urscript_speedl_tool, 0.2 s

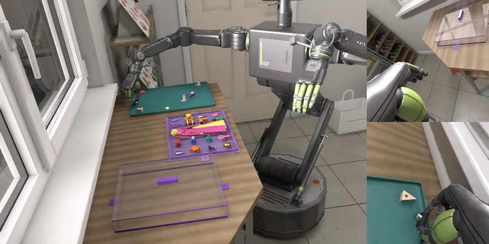R -328 716 1545, 0 100 0, -51 0 -86, 16, tips 15 24 124, 15 67 125, 7 44 70, -10 40 62, -21 40 55. L 347 520 986, 0 100 0, 65 0 76, 96, tips 15 12 123, 21 -106 124, 4 -106 125, -13 -107 122, -28 -104 102. Base. Camera 762, -5 49 87, 99 11 0

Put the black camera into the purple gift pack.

speedl(in_tool([0.078, 0.030, -0.133, 0.00, 0.01, -0.11]), a=5) # right
rq_move(253) # right
set_thumb([0.000, 0.000, 0.000]) # right
set_index([0.000, 0.000, 0.000]) # right
set_middle([0.000, 0.000, -0.007]) # right
set_ring([0.000, -0.001, -0.007]) # right
set_little([-0.002, 0.000, -0.006]) # right
speedl(in_tool([0.000, 0.000, 0.000, 0.00, 0.00, 0.00]), a=5) # left
rq_move(0) # left
set_thumb([0.000, 0.000, 0.000]) # left
set_index([0.000, 0.000, 0.000]) # left
set_middle([0.000, 0.000, 0.000]) # left
set_ring([0.000, 0.000, 0.000]) # left
set_little([0.000, 0.000, 0.000]) # left
set_base([0.000, 0.000, 0.00])
